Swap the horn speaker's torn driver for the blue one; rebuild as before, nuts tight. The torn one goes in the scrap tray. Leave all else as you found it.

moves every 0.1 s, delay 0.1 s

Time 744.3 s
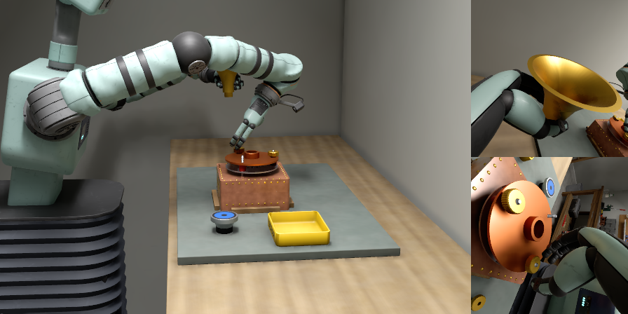C515 R501592650456583535452512413033t513517604i520562605m506562605e475536610 L493571744509531405400500490028t513482604i520441605m505440605e397586791

R496499496496538496500
R496498498495539497500
R495498498495536498500
R496498498497522499500
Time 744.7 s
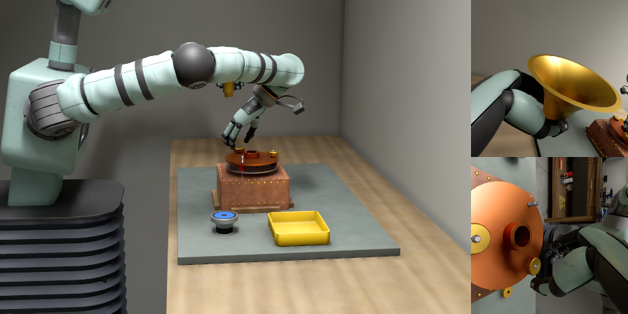C515 R501592649485587546413511451033t513517604i520562605m506562605e476540591 L493571744509531405400500490028t513482604i520441605m505440605e397586791

R498498499499508500500
hold
hold
hold
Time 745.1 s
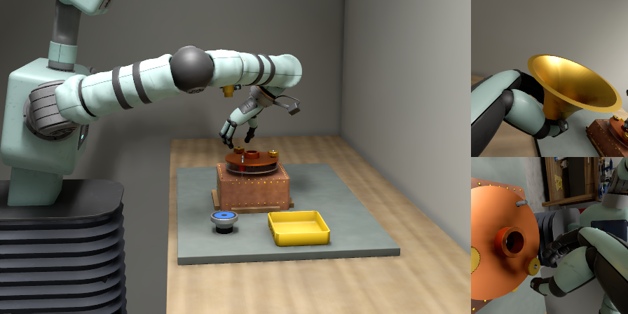C515 R501592649488588546410510457033t513517604i520562605m506562605e476541589 L493572744509531405400500490028t513482604i520441605m505440605e397586791

hold
R498503498
R498508499
R499510499
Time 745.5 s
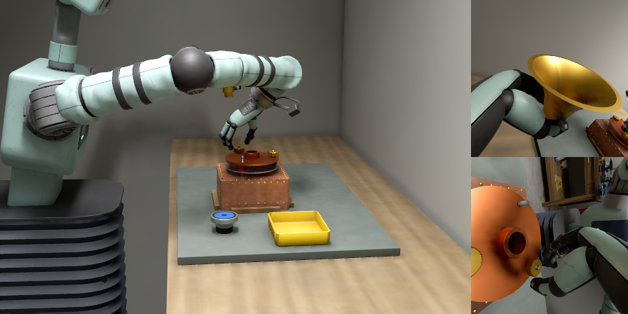C515 R500594649488588546410510457033t513517604i520562605m506562605e476542589 L493571744509531405400500490028t513482604i520441605m505440605e397586791

R500508499t500502500i500498500m500497500
R499504499t500504500i500496500m500495500
R499503499500499499500m500495500
Rt500504501i501497501m500495500
